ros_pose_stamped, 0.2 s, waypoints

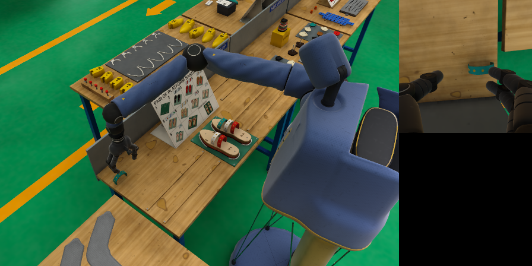R 852 179 109, -2 0 -100, 33 94 0, 86, tips 0 -55 177, 15 54 178, -15 53 178. Base. Camera 52 930 1484, 30 -59 -74, -89 -46 0
pose: {position: {x: 0.8525, y: 0.1793, z: 0.1085}, orientation: {x: -0.169, y: -0.986, z: 0.001, w: 0.008}}
gripper: {position: 0.0859}
thumb: {thumb_x: 0.0000, thumb_y: -0.0550, thumb_z: 0.1768}
index: {index_x: 0.0152, index_y: 0.0536, index_z: 0.1781}
middle: {middle_x: -0.0152, middle_y: 0.0531, middle_z: 0.1780}
base: {forward: 0.0000, left: 0.0000, turn_left: 0.000}

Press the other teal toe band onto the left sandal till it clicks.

pose: {position: {x: 0.8699, y: 0.2115, z: 0.0962}, orientation: {x: -0.168, y: -0.986, z: -0.001, w: 0.002}}
gripper: {position: 0.0863}
thumb: {thumb_x: 0.0000, thumb_y: -0.0551, thumb_z: 0.1768}
index: {index_x: 0.0152, index_y: 0.0531, index_z: 0.1781}
middle: {middle_x: -0.0152, middle_y: 0.0531, middle_z: 0.1777}
